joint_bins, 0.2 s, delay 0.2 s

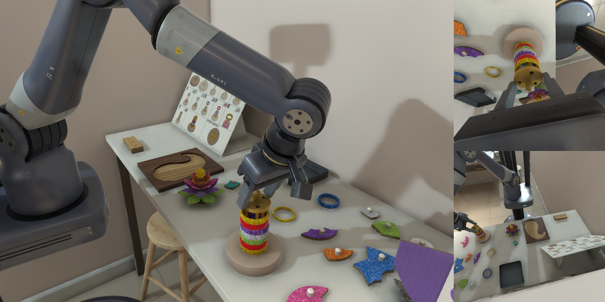R joints 47 48 69 15 83 35, 420 -298 952, -3 41 -91, -100 -7 1, 57. Torso joints 512. Base. Camera 127 -690 1286, 45 78 -44, 86 -50 0

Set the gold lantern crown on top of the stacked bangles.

128 129 128 128 127 128 110 128 128 128 128
